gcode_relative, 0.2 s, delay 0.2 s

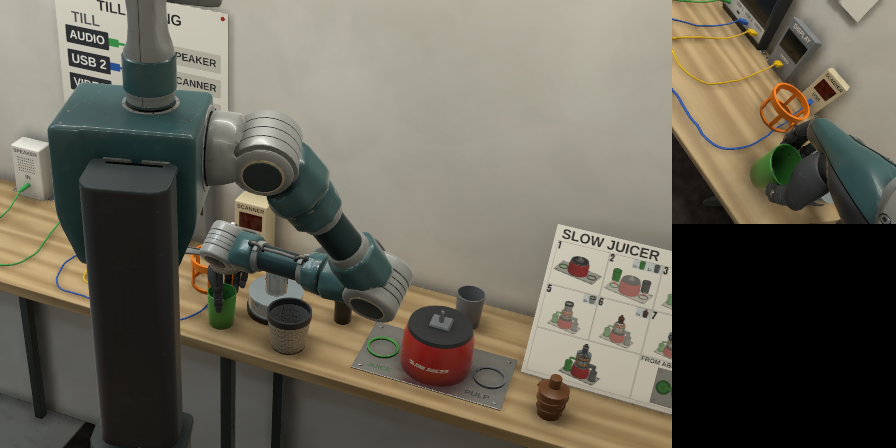R 393 -48 827, 1 0 -100, 100 6 1, 50, tips 16 14 124, 21 79 125, 3 79 125, -13 73 122, -27 74 109. Base. Camera -1188 -296 1989, 85 1 -52, 5 -100 6

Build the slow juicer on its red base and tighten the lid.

G91 G1 X0.1 Y-0.8 Z17.1 A0.0 B0.0 C0.0 S35.1
